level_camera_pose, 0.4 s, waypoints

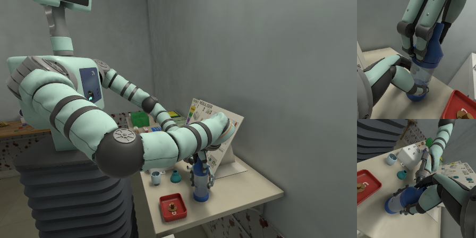R 63 362 578, 0 100 -1, -31 1 95, 47, tips 13 8 105, 18 68 105, 3 69 105. L 67 438 579, -14 57 -81, -99 0 17, 45, tips 12 -9 105, 18 -66 105, 4 -67 105. Base. Camera 1403, -1 30 95, 100 4 0
R516590394500600499469501595047t500500500i500500500m500500500 L517610395486557419401500517045t500500500i500500500m500500500 B500500500

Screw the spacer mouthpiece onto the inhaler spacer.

R516591395500600499555501584032t501520497i499486498m501491498 L517610395486557419401500517030t501472494i499518497m500511498
